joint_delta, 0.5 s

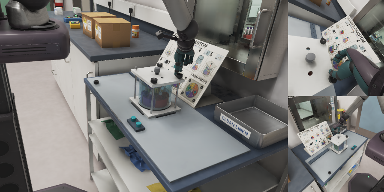R joints 30 62 26 87 37 27 -106, 604 7 962, 2 5 -100, 59 81 5, 34, tips 22 24 124, 24 73 126, 6 73 125, -10 40 66, -21 39 60. Torso joints 853. Base. Camera 48 -814 1317, 39 81 -44, 91 -41 6

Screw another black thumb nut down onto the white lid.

R516512490464473556483501t489499499i500501500m500500500r500500500l500500499 B500500500
